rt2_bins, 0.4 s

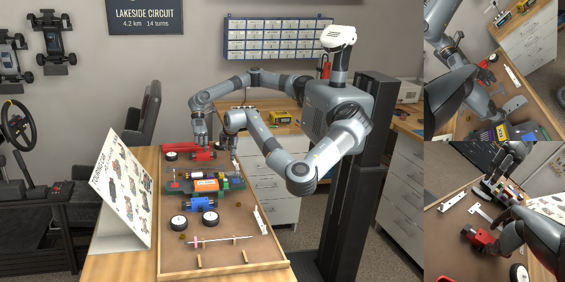R 568 -216 81, 0 0 -100, -3 100 0, 19, tips 17 22 123, 26 71 125, 6 44 74, -13 40 66. L 462 -44 129, 0 0 -100, -11 99 0, 73, tips 16 -5 124, 28 -94 125, 6 -95 124, -13 -40 66. Base. Camera 670 1166 737, -10 -91 -41, -99 10 1

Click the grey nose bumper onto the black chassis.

0 128 128 128 128 128 128 205 128 128 128 128 128 128 128 128 128 128 128 128 128 128 124 128 128 129 126 128 122 128 127 136 128 128 136 128 128 128 128 128 128 128
